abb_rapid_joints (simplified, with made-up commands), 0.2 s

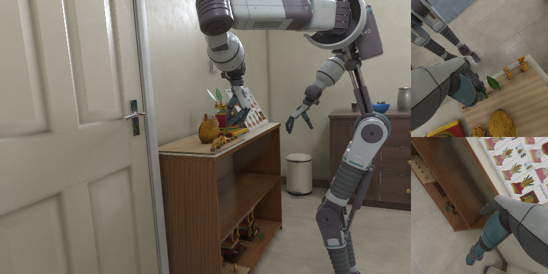R joints 71 100 -111 123 12 -26 50, 320 -545 794, -6 -27 -96, 93 34 -16, 119, tips 21 -14 152, 30 130 154, 6 130 154. L joints 110 51 -118 130 79 -69 -99, 491 187 944, 57 1 -82, 82 2 57, 0, tips 21 -47 153, 34 -64 155, 9 -68 154. Torso joints 534. Base. Camera -133 1552 1119, 48 -86 -16, -87 -48 -6
T_ROB_R: MoveAbsJ [70.8,100.2,-110.7,123.5,11.9,-25.7,49.8], v10, fine, tool0;
T_ROB_R: g_MoveTo 119.0;
T_ROB_R: Set_thumb [21.3,-13.7,151.9];
T_ROB_R: Set_index [29.9,129.6,153.6];
T_ROB_R: Set_middle [5.8,130.3,154.5];
T_ROB_L: MoveAbsJ [109.5,51.1,-118.4,129.8,78.6,-69.5,-99.4], v10, fine, tool0;
T_ROB_L: g_MoveTo 0.0;
T_ROB_L: Set_thumb [21.5,-47.3,152.8];
T_ROB_L: Set_index [33.9,-63.7,155.0];
T_ROB_L: Set_middle [9.3,-68.2,153.8];
Set_torso [533.7];
Set_base [0.0,0.0,0.0];

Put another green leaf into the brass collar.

T_ROB_R: MoveAbsJ [70.8,100.2,-110.6,123.5,12.0,-25.7,49.7], v10, fine, tool0;
T_ROB_R: Set_thumb [21.2,-13.5,151.9];
T_ROB_R: Set_index [30.0,129.5,153.6];
T_ROB_R: Set_middle [5.7,130.2,154.5];
T_ROB_L: MoveAbsJ [113.5,51.9,-117.2,131.4,83.0,-71.6,-100.0], v200, fine, tool0;
T_ROB_L: Set_thumb [22.4,-53.9,151.5];
T_ROB_L: Set_index [33.1,-60.3,153.9];
T_ROB_L: Set_middle [8.7,-67.4,153.4];
Set_base [-0.1,-0.1,0.0];
